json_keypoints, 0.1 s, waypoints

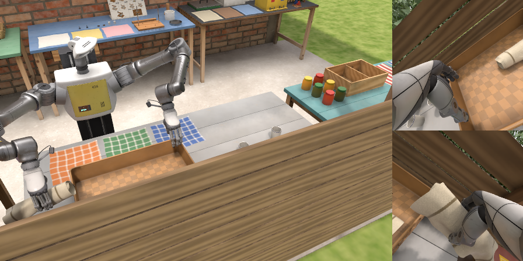R 794 -286 199, 0 0 -100, 100 1 0, 51, tips 13 15 134, 25 83 135, 10 80 142, -12 85 132. L 637 308 202, 0 0 -100, -100 -1 0, 91, tips 10 2 134, 25 -105 136, 7 -105 136, -12 -105 131. Base. Camera 1759 -70 1188, -71 33 -62, 42 91 0
{"right": {"points": [794.4, -285.9, 319.2, 758.8, -286.4, 199.3, 829.3, -285.8, 199.2], "thumb": [12.7, 14.9, 134.0], "index": [24.6, 83.3, 135.4], "middle": [9.9, 80.0, 141.7], "ring": [-11.6, 85.2, 131.5]}, "left": {"points": [637.8, 308.5, 321.6, 581.9, 307.4, 201.8, 692.9, 308.8, 201.4], "thumb": [10.0, 2.3, 133.6], "index": [24.9, -104.7, 135.6], "middle": [6.8, -105.2, 135.6], "ring": [-11.5, -105.3, 131.5]}, "base": [0.0, 0.0, 0.000]}

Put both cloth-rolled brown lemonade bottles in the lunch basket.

{"right": {"points": [796.6, -239.7, 319.4, 768.4, -239.4, 199.4, 824.7, -239.0, 199.4], "thumb": [17.8, 59.4, 122.0], "index": [23.6, 72.9, 133.6], "middle": [5.7, 44.4, 128.7], "ring": [-11.5, 80.2, 131.1]}, "left": {"points": [638.0, 309.0, 321.3, 582.0, 307.9, 201.5, 693.3, 309.3, 201.1], "thumb": [9.5, 3.1, 133.5], "index": [25.0, -105.0, 135.9], "ring": [-11.5, -105.2, 130.9]}, "base": [0.0, -0.1, 0.000]}
